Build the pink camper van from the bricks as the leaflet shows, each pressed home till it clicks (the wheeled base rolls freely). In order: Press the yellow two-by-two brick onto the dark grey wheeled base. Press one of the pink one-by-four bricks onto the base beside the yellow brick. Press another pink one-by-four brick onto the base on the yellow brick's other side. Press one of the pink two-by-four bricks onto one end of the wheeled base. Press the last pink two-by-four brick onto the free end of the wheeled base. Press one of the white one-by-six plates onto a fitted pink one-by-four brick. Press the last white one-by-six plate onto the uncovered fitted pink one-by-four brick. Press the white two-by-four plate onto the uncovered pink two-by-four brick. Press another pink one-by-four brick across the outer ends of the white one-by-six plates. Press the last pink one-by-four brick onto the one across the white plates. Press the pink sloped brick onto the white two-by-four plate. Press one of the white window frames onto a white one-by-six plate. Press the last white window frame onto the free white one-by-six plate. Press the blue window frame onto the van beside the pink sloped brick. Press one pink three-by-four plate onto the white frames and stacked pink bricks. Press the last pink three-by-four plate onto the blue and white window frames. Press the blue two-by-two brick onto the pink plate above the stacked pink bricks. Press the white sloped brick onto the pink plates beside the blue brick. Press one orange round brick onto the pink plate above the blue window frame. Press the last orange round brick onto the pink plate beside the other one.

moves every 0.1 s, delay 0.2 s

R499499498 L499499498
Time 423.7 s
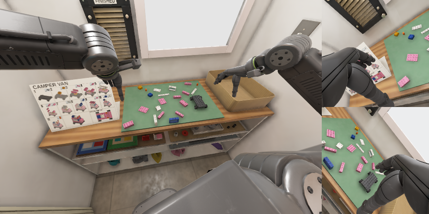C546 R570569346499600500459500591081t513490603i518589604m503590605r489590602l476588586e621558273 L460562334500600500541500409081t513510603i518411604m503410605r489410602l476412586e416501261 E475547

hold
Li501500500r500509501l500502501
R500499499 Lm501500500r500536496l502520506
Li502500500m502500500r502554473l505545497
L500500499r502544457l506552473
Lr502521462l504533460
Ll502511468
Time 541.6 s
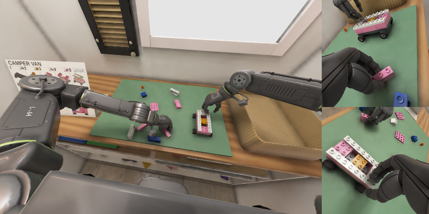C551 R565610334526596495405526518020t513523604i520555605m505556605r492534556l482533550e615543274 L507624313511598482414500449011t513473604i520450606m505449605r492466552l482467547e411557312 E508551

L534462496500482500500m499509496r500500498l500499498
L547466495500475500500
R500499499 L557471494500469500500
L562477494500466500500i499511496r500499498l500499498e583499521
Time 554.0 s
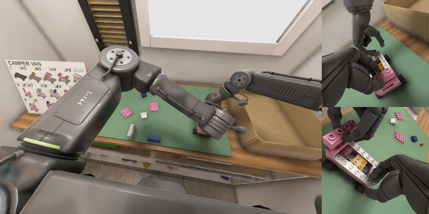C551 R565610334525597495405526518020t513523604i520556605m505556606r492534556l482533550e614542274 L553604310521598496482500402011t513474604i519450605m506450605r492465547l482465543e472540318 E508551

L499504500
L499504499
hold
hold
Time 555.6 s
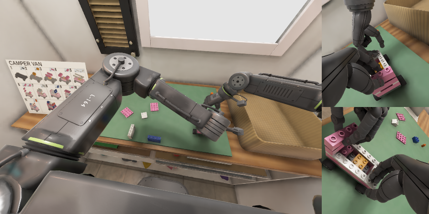C551 R565612335525597495404525516019t513523604i520556605m505555605r492534556l482533550e614544276 L553607311523597497483501401009t513472604i521451605m505450605r491464547l481465543e472545319 E508551

hold
Rm501502501
Ri501501500 L500510499
Rm501503501
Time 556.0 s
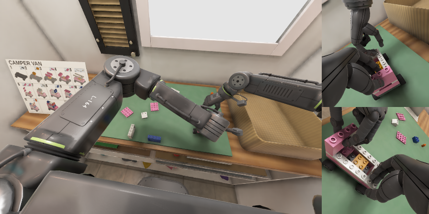C551 R565612335524597495404525516019t513523604i519555605m505554605r492534556l482533550e615544276 L554608312523597498483502401009t513473604i520451605m505451604r491464547l481465542e472547319 E508551

hold
hold
Rm500503502 L500507499t503475489i498513495m500512494
Ri500502501 L500504499t500497500i500501500m500501500
Rm500504502 L501501499t500501500i500499500m499499500
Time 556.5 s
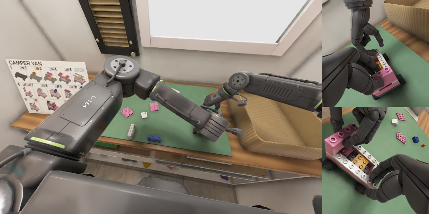C551 R565612335525597495405525516019t513523604i520555605m505555605r492534556l482533550e615544276 L554608312523597498483502401009t513473604i520451605m505451604r491464547l481465542e472547319 E508551

L501499499t500501500i499498500m499499500e502495499
R500499499i500502500 Lt500501500i499498500m499498500
R500497499 L499496498t500502500i500498500m500498500
R499494499 L498484498t500507500i500492500m500492500r500500501l500500501e500487499
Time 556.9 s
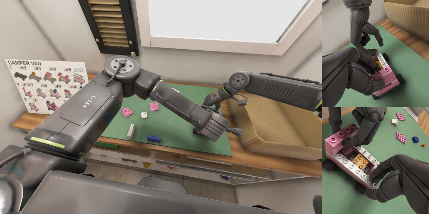C551 R565611335524597495404525516019t513523604i520555606m505555605r492534556l482533550e614544275 L553608311523597497483501401013t513475604i520449605m505449605r491464547l481465542e472546319 E508551

R499491499i500499500m500503501 L495472498501501500500t500506500m500492500r500502505l501502503e496476499
R498489498m500500499 L481470493501507503500t500504500r500501504l501503504e485464500
R497488499500501500500t500497500i500502500m500501499 L465478486502515507500l501501503e477450497
R491488505500507501500t500491500i500508500m500506499 L451493481503521510500r501502503l500500502e472445494
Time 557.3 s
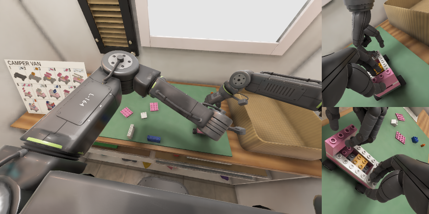C551 R565610334524597495404525516022t513523604i520557606m505558606r492534556l482533550e614543274 L553604311522597497483501402025t513481604i520443605m505443605r491465548l481465543e471542318 E508551

R483490511501515503500t500486500i500513500m500512500 L444506479503523512500t500499500m501500500r501502503l500500501e470457494
R474495518502523504500t500483500i500516500m500516500e490494512 L445514479503522512500t500499500l500500501e470475498
R467500522503530505500t500482500i500518500m500517500e487494515 L450517481503520511500r500499503l501501503e474490501
R463504525504533506500t500485500i500515500m500514500e483493519 L460516485503517508500e480497501
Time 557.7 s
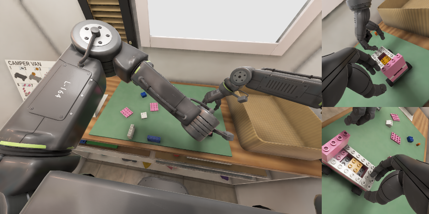C551 R562606336523597493406524523035t513516605i520563606m505564605r492534556l482533550e613542275 L539600306513599497463502407029t513482604i520441605m505440605r492467553l482467547e463526317 E508551

R461507526505535506500e480493521 L469514488503513506500
R460508526506536506500e476491523 L481509492502508504500
R460510526507537506500e472491525 L490504495
R460511526507536506500e467492527
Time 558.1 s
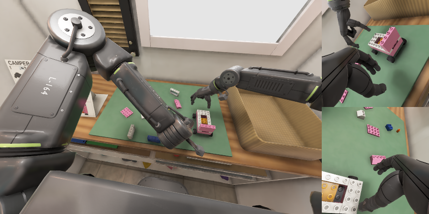C551 R551607344514598490419517556073t513497605i520583606m506582606r492534556l482533550e609539281 L524605300502600500444501417028t513481604i520441605m506440605r492466556l482468550e456523317 E508551

R460512525508535505500
R463513523508533504500
R466513521507529503500
R473514517506524502500
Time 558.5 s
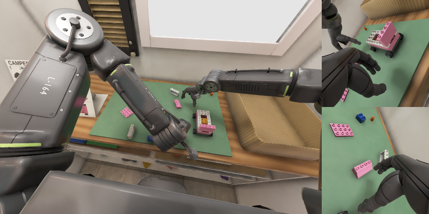C551 R537611354504600493449508586075t513495605i520583606m505583606r492534556l482533550e598536290 L522606299500600500441500419028t513481604i520441605m506440605r492466556l482468550e455523317 E508551

R480514512505518501500
R488509507504511500500
hold
R498501500
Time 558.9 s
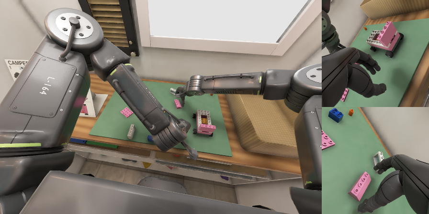C551 R528616360500600498477502597075t513495605i520583606m505583606r492534556l482533550e589540297 L522606299500600500441500419028t513481604i520441605m506440605r492466556l482468550e455523317 E508551

hold
hold
hold
R500508500
R501516500500499500500
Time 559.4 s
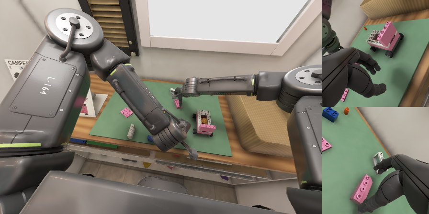C551 R526617361500600500481500598075t513495605i520583606m505583606r492534556l482533550e587542298 L522606299500600500441500419028t513481604i520441605m506440605r492466556l482468550e455523317 E508551

R501520500
R501519499t500502500i500498500m500498500e496512503
R500515499t500504500i500496500m500496500e495508503
R499511499t500504500
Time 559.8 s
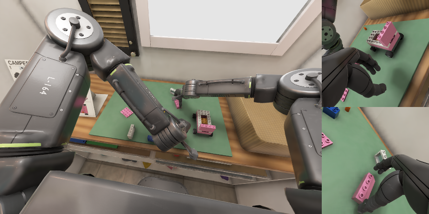C551 R527622361500600500481500598075t513495605i520583606m505583606r492534556l482533550e587545298 L522606299500600500441500419028t513481604i520441605m506440605r492466556l482468550e455523317 E508551

R499507499t500504500i500497500m500496500
Rt500504500i500497500m500496500
Rt500504500i500497500m500495500
Rt500504500i500497500m500495500
